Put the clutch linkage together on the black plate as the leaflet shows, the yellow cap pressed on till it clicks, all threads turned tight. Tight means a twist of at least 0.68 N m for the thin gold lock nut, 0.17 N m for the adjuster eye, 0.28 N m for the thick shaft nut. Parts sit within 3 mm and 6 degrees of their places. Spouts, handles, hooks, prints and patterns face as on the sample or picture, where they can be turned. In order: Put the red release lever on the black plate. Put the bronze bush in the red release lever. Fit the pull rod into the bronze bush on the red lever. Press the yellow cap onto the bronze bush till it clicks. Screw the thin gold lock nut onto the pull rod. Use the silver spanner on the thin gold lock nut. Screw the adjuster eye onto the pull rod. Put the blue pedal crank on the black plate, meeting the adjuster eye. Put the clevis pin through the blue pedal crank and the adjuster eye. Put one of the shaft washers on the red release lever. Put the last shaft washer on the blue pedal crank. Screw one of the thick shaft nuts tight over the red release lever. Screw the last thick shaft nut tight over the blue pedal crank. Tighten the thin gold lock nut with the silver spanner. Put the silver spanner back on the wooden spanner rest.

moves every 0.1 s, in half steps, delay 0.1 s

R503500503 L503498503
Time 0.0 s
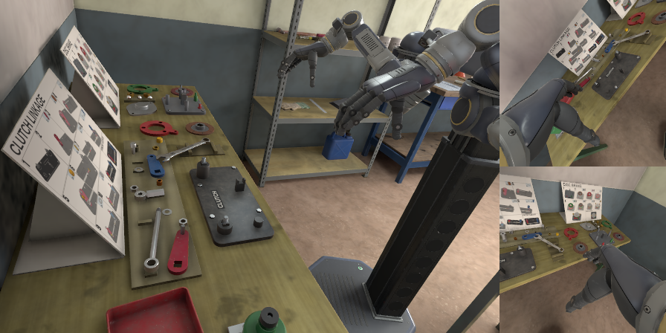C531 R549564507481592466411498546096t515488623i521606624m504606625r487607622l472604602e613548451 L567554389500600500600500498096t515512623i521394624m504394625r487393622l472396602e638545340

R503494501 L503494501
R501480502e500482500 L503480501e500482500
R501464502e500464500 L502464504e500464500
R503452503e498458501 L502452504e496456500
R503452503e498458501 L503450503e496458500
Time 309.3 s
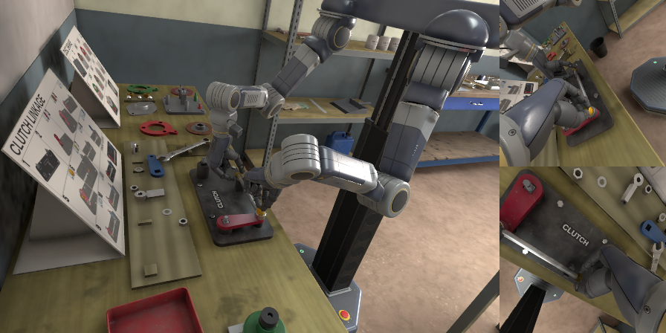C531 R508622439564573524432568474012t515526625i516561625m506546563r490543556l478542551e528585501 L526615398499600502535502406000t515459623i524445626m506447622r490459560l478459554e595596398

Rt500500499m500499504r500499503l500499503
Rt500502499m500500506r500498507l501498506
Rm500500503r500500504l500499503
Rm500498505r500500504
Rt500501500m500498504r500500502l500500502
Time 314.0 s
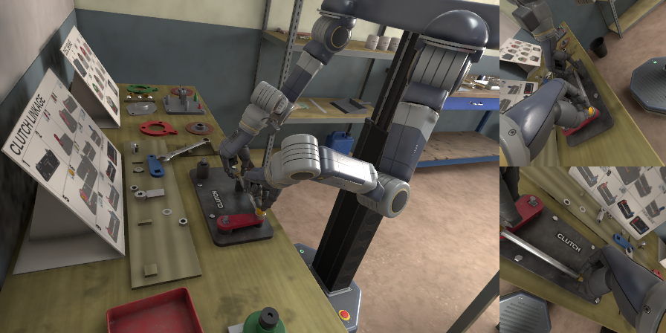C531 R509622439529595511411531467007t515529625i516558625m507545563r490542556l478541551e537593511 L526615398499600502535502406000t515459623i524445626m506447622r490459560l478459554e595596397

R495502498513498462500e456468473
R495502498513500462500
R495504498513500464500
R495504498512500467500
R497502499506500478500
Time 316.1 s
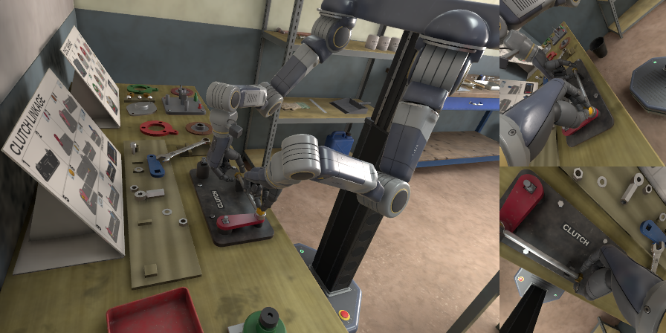C531 R508622439564573524432568474014t515526624i515566625m506544570r490540561l478539556e526584502 L526615398499600502535502406000t515459623i524445626m506447622r490459560l478459554e595596398

R503498501496500512500t500501500m500500502r500500502
R503498503491500525500m500500502r500500502l501500502
R505496502485500538500r500500502l501500502
R508496503482500546500m500500502r500500502
R510496503482500551500l500500502
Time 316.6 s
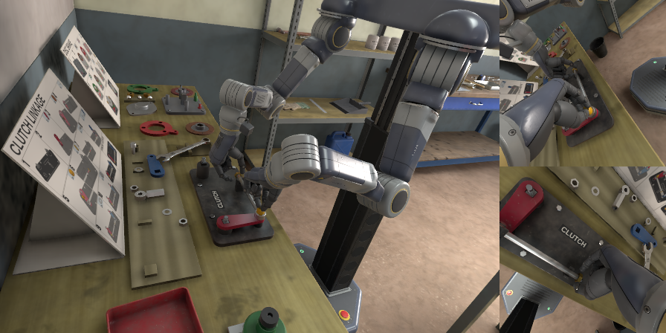C531 R508622439546587517418548469014t515527624i515567625m506544573r490540565l479539558e533591509 L526615398499600502535502406000t515459623i524445626m506447622r490459560l478459554e595596398

R510496503482500551500l500500501
R510498504480500551500
R510500504481500553500
R510500504483500553500
R508502503481502553500
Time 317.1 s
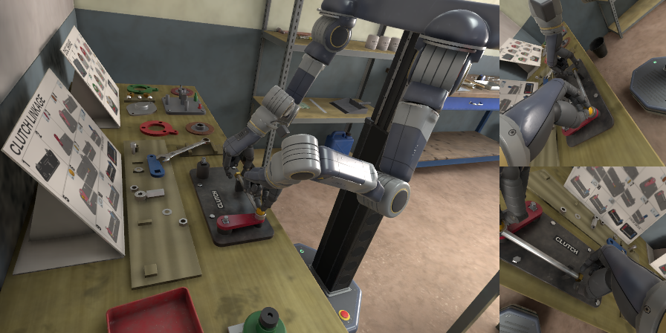C531 R509621439498600499407498465014t515527624i515566625m506544574r490540566l479539559e555600522 L526615398499600502535502406000t515459623i524445626m506447622r490459560l478459554e595596398

R506504504481502553500
R508502503482500551500
R508504503485500543500
R505506502490500532500
R503506501494500518500
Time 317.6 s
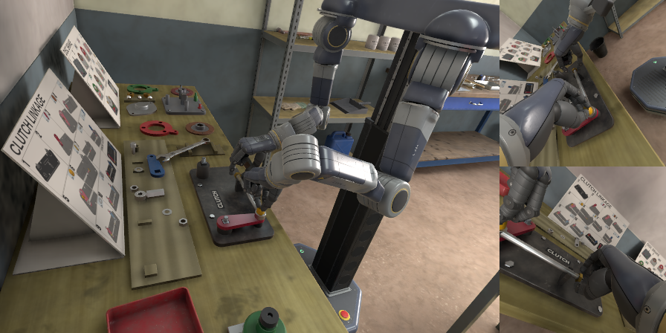C531 R510621439456588483417453469014t515527624i515566625m506544574r490540566l479539559e586601528 L526615398498600502535502406000t515459623i524445626m506447622r490459560l478459554e595596398

hold
R498502501501500502500
hold
hold
R498500501499500503500t500504500i499497500e512500497
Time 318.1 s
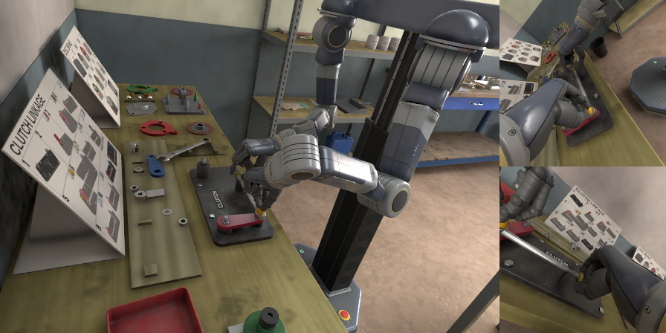C531 R510621439452585481420448470013t515527624i515566625m506544574r490540566l479539559e587600529 L526615398499600502535502406000t515459623i524445626m506447622r490459560l478459554e595596398

R500500500i500496500
R501502502499500503500t500504500
Rt500499500i500496500
Ri500496500
Ri500496500
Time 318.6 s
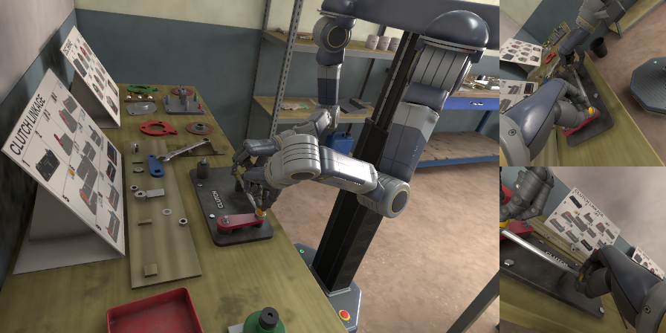C531 R510622439450584480421446470009t515529624i515562625m506544574r490540566l479539559e590600529 L526615398499600502535502406000t515459623i524445626m506447622r490459560l478459554e595596397

Ri500495500
R497500499501500497500t501504499i501497499
R496498500507502484500t501512497i502490496m500500498r500501498l500500498
R493498499509502470500t502520494i503484493m500500497r500500497l501500497
R492498497512500465500t502520494i503483493
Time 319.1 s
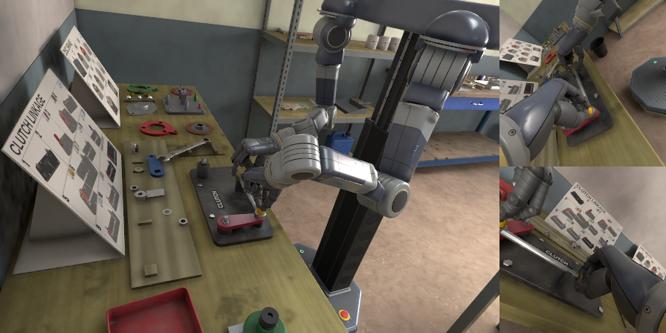C531 R509621439459590484415457469007t515529624i516558625m506544573r490541564l479539558e583602527 L526615398498600502535502406000t515459623i524445626m506447622r490459560l478459554e595596397

R494498496513498464500t502520494m500500497r500500497l501501497
R495498498515498462500m500500497r500500497
R497498497515498462500t502521493i502485494m500500497l500500498
R496500495513500462500m500500497r500500497l500500498
R494500496513500462500
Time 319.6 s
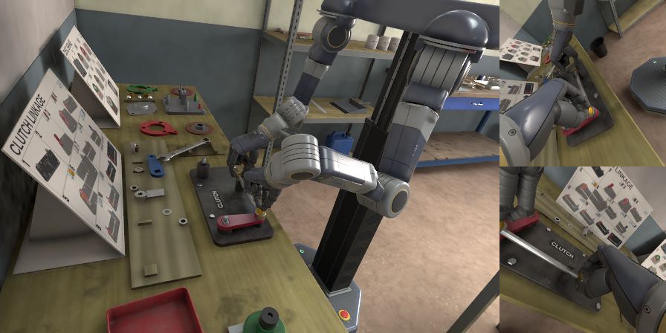C531 R509622439492600496407491465007t515529624i516557624m506544568r490540560l479540554e553600523 L526615398499600502535502406000t515459623i524445626m506447622r490459560l478459554e595596397

R494500496513498462500m500500497r500501497l500501498
R494500496515498462500
R495500498515500462500
R495500498513500462500m500500497r500501498l500501498
R494502496513500464500
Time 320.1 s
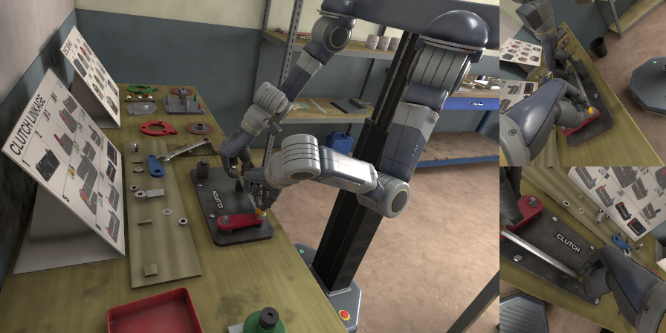C531 R509622439526596509410528466007t515529624i516557624m507544565r490541557l478541552e537594514 L526615398499600502535502406000t515459623i524445626m506447622r490459560l478459554e595596397

R494502496513500464500
R495502498513500462500m500501499r499501499
R495502498513500462500
R495504498513500464500
R497504497512500467500
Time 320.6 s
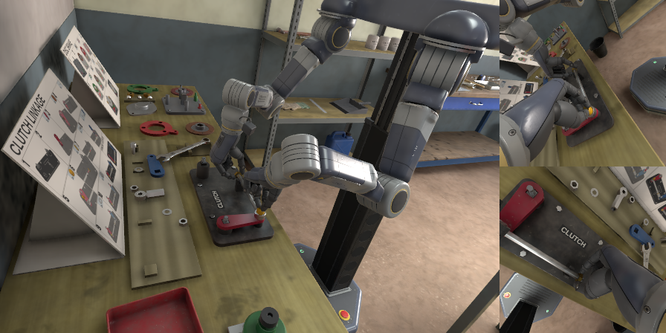C531 R508622439557580521425560472008t515529624i516557624m507545563r490542556l478541551e527586505 L526615398499600502535502406000t515459623i524445626m506447622r490459560l478459554e595596397

R497502499506500478500
R499500498
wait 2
Rt501511497i501493498
Rt500499500i500499500
R500500500502500499500t500498500i500501500
Rt500497500i500502500
